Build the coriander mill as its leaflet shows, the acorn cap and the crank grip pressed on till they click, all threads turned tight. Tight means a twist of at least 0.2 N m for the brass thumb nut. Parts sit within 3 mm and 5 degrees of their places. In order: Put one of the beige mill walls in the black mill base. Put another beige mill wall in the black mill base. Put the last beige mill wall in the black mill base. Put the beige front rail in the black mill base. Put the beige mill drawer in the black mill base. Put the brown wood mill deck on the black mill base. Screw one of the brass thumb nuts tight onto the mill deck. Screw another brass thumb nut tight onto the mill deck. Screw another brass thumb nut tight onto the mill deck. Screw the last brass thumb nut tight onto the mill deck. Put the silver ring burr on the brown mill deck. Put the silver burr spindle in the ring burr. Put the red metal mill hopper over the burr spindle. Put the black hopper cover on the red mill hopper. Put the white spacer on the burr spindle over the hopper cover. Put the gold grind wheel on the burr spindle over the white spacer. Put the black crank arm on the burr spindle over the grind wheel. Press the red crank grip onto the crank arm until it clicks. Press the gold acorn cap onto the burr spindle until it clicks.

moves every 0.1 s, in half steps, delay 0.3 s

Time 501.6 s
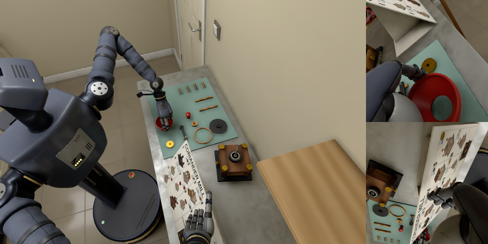C555 R510662287516524596491597477096t515488623i521606624m504606625r487607622l472604602e427650242 L459734417501600500470500595094t515506624i524396625m506398626r490459557l478459552e404635474

L584426441502486497500
L586430438500484497500
L589434437501484496500
L589438437501484496500
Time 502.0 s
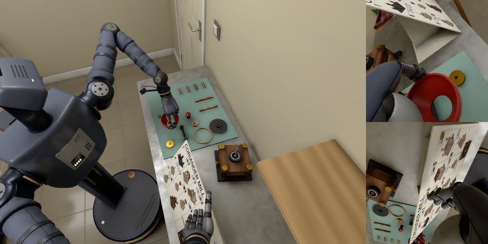C555 R510662287516524596491597477096t515488623i521606624m504606625r487607622l472604602e427650242 L471718409502600501464500593094t515506624i524396625m506398626r490457556l478459551e409631473

L590440436501484496500
L593442435501484496500
L594444434501484496500
L594446434501484496500
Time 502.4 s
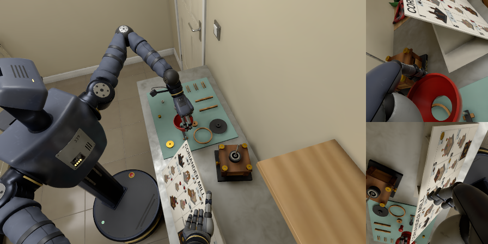C555 R510662287516524596491597477096t515488623i521606624m504606625r487607622l472604602e427650242 L490704396504600503454499589094t515506624i524396625m506397626r490457556l478459551e425637471

L595448432504484495500e611568429
L595450432504484495500
L597452431504484495500
L597458431504484495500
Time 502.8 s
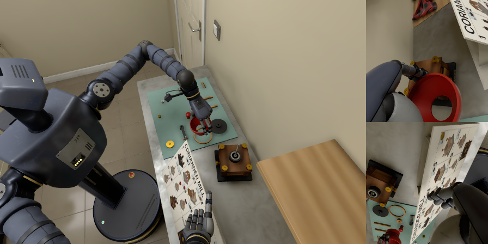C555 R510662287516524596491597477096t515488623i521606624m504606625r487607622l472604602e427650242 L511692381506600504443500582094t515506624i524396625m506397626r490457556l478459551e448654463

L595466432504484495500
L586494438504486495500
L570528448504490495500i497524503
L542572472501494496500
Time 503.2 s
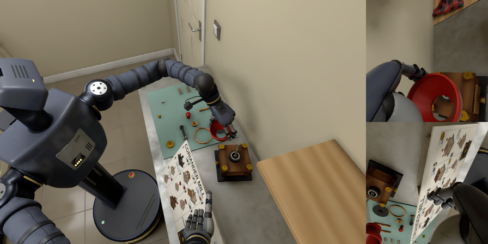C555 R510662287516524596491597477096t515488623i521606624m504606625r487607622l472604602e427650242 L533682367507600507433499575094t515506624i524396625m506398626r490457556l478459551e471662442

L515606494e490534507
L499606504
L496584505
L498558503
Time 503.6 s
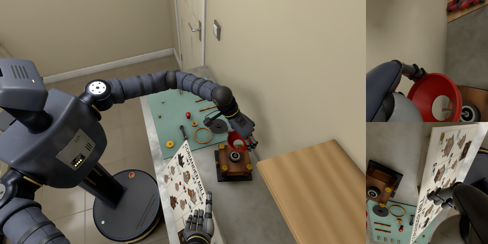C555 R510662286516524596491597477096t515488623i521606624m504606625r487607622l472604602e427650242 L548688355508599509427499568094t515506624i523397625m506398626r490457556l478459551e479665427

L500538500
L500518500
hold
hold
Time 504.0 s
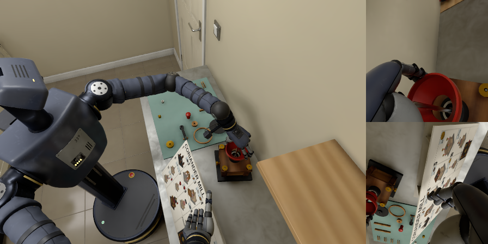C555 R510662287516524596491597477096t515488623i521606624m504606625r487607622l472604602e428650242 L548707356508599509427500568094t515506624i523397625m506398626r490457556l478459551e476672429

hold
hold
L498498499
hold
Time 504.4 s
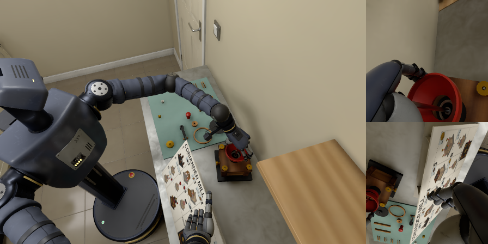C555 R510662287516524596491597477096t515488623i521606624m504606625r487607622l472604602e427650242 L548710356509599509427500569094t515506624i523397625m506398626r490457556l478459551e476673429

L498496499
hold
hold
hold
L497500500501500498500
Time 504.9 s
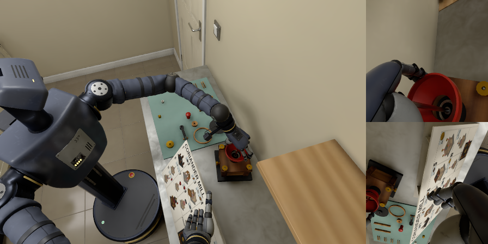C555 R510662287516524596491597477096t515488623i521606624m504606625r487607622l472604602e427650242 L548709356509599509427500569094t515506624i523397625m506398626r490457556l478459551e476673429

L497506500504500498500
L494508501504500498500t500458500m501520500
L496508499
L499508502
L500506503
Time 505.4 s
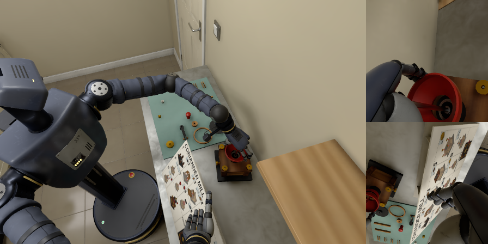C555 R510662287516524596491597477096t515488623i521606624m504606625r487607622l472604602e427650242 L548710356510599511427499569094t515506624i523397625m506398626r490457556l478459551e476673429

L502504504
L505502504498500503500
L505502504492500507500
L504506505491500508500
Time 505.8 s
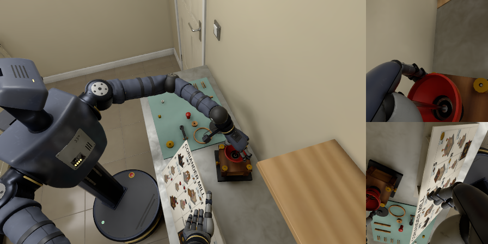C555 R510662287516524596491597477096t515488623i521606624m504606625r487607622l472604602e427650242 L548712356510599511427499569094t514507624i523397625m506398626r490457556l478459551e476673429

L504508505492500507500t503457499i498522503
L502508504492500507500
L502506504494500505500
L502502501498500503500
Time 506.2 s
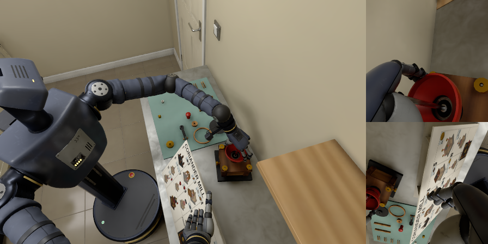C555 R510662287516524596491597477096t515488623i521606624m504606625r487607622l472604602e427650242 L549714357505600507427499569094t514507624i523397625m506398626r490457556l478459551e475674429

L500500500
hold
hold
Lt501479503i499511503m500510501
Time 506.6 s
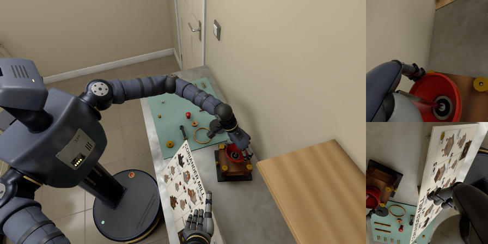C555 R510662287516524596491597477096t515488623i521606624m504606625r487607622l472604602e427650242 L549715358502600503427499569094t514506624i523397625m506398626r490457556l478459551e475675429

Lt500501500i500501500m500501500
Lt500501500i500499500m500499500
Lt500502500i500498500m500497500
Lt500502499i500497499
Li500498499
Li500498499
Lt500502500i500499500r500501502l500501501
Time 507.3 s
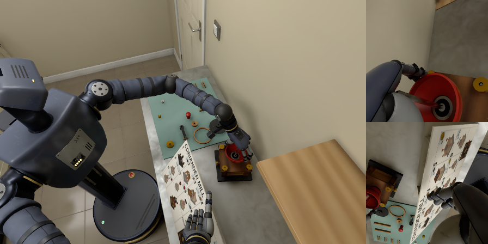C555 R510662287516524596491597477096t515488623i521606624m504606625r487607622l472604602e427650242 L549715358502600503427499569096t514510624i524394624m506395626r490457556l478459551e475675429

Li500500501r500502504l500501504
Lt501501500i500502501r500503505l500501503
Lr500501506l501501505
Ll501500503
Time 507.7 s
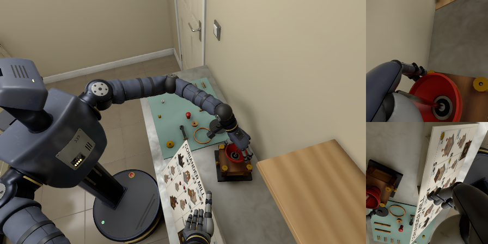C555 R510662287516524596491597477096t515488623i521606624m504606625r487607622l472604602e427650242 L549715358502600503427499569096t514512623i524391623m506394626r490458557l478459551e475675429

Lr500500504l501500503
hold
Li500501500l500500502
Lr500500501
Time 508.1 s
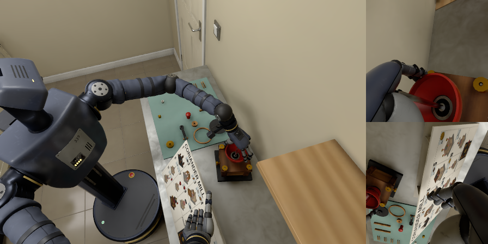C555 R510662287516524596491597477096t515488623i521606624m504606625r487607622l472604602e427650242 L549715358502600503427499569096t515512623i524393624m506394626r490459563l478460556e475675429

Ll500501501
hold
hold
hold
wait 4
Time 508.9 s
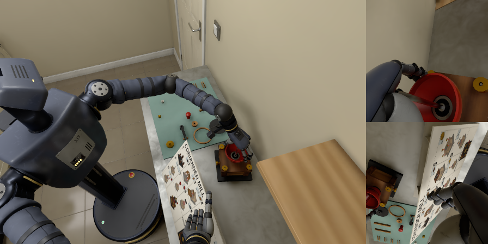C555 R510662287516524596491597477096t515488623i521606624m504606625r487607622l472604602e427650242 L549715358502600503427499569096t515512623i524394624m506394626r490460565l478461559e475675429

L500492500
L500478500
L500470500
L497474500l501500501
L498484499r500500501
L500492500
hold
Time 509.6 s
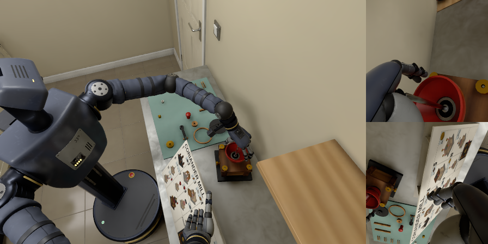C555 R510662287516524596491597477096t515488623i521606624m504606625r487607622l472604602e427650242 L549711358502600503427499569096t515512623i524394624m506394626r490460565l478461559e476673429

hold
hold
hold
hold
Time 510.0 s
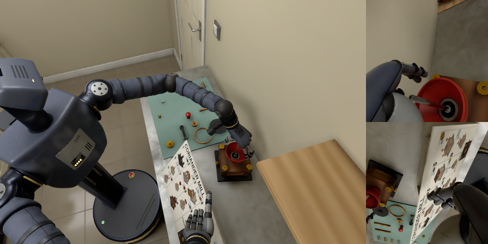C555 R510662287516524596491597477096t515488623i521606624m504606625r487607622l472604602e427650242 L549709358502600503427499569096t515512623i524394624m506394626r490460566l479461560e476673429

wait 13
L503480502500498500500t500488502i500512502m500506500
L510462513499494502500t500483502i500517502m500511500
L523476546497484500500t500484501i500515501m500511500
L533502581498474499500t500489500i500511500m500511500
L523526604500468500500t500491500i500509500m500511500e471492551
L502542612499468502500i500504500m500512500
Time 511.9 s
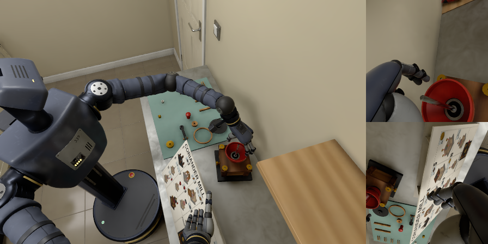C555 R510662287516524596491597477096t515488623i521606624m504606625r487607622l472604602e427650242 L550704360501600503425499566080t515500625i524407626m506402626r490460566l479461560e476671429

L481550609497470500500i500504500m500505500
L469552605498474499500m500505500
L460554601500476500500t500493499i500504499m500502499r500500499l500500499
L454558596499478502500t499499500i500501500m500502500r500500499l499500500
